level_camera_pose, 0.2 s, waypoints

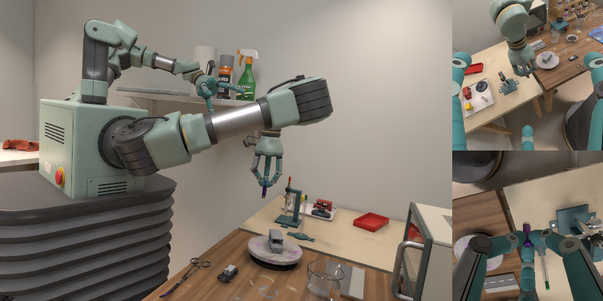R 147 219 908, 0 100 0, 94 -1 34, 5, tips 0 -11 145, 9 5 146, -9 5 146. L -14 -22 1042, 59 49 -64, -58 -29 -76, 142, tips 0 82 147, 71 -41 147, -71 -41 147. Base. Camera 370, 1 14 99, 100 -9 0
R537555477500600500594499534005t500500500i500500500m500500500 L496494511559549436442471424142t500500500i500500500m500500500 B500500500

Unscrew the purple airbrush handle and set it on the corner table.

R537570477500600500594500534000t500511494i484491489m516492490 B500499500
